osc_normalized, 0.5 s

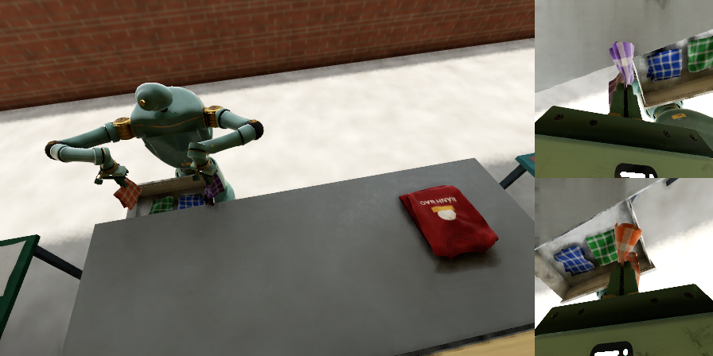R 413 -252 946, 0 -1 -100, -17 -99 1, 3. L 492 177 969, 0 0 -100, -52 -85 -1, 3. Base. Camera 1302 377 1955, -62 7 -78, 16 99 -4

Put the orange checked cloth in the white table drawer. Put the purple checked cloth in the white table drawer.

[-0.087, -0.053, -0.218, 0.004, -0.001, 0.186, 0.92, -0.301, -0.060, 0.003, 0.006, 0.002, 0.436, 0.99, 0.000, 0.000, 0.000]
